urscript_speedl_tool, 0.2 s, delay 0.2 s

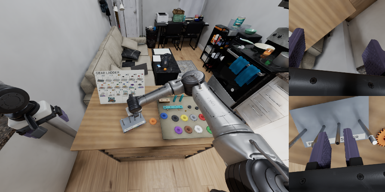R -78 617 355, -11 97 24, 90 0 44, 24. L -378 373 161, 0 100 0, -77 0 -64, 94. Base. Head -40 50. Camera 748, 0 77 64, 100 0 0

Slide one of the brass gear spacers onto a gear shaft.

speedl(in_tool([-0.015, 0.147, -0.024, -0.04, 0.12, 0.14]), a=5) # right
rq_move(191) # right
speedl(in_tool([0.000, 0.000, 0.000, 0.00, 0.00, 0.00]), a=5) # left
rq_move(0) # left
set_base([0.000, 0.000, 0.00])
set_head([0.00, 0.00])
